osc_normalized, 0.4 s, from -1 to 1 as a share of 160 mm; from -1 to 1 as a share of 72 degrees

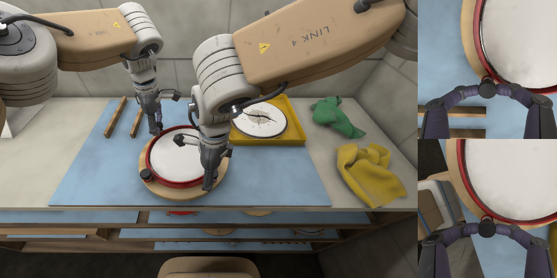R 344 -9 68, -1 0 -100, 97 -25 -1, 21, tips 0 -20 129, 0 18 130. L 520 165 67, 0 0 -100, -100 -6 0, 21, tips 0 19 129, 0 -18 130. Base. Head 0 49. Camera 108 1 484, 66 0 -75, 0 -100 0

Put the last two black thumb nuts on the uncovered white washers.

[0.003, 0.000, 0.000, -0.001, -0.004, -0.566, 0.90, 0.000, 0.000, 0.000, 0.000, 0.000, 0.000, 0.000, -0.008, -0.006, 0.000, 0.000, -0.559, 0.90, 0.000, 0.004, 0.008, 0.000, 0.000, 0.000, 0.000, 0.000, 0.000, 0.000, 0.000]
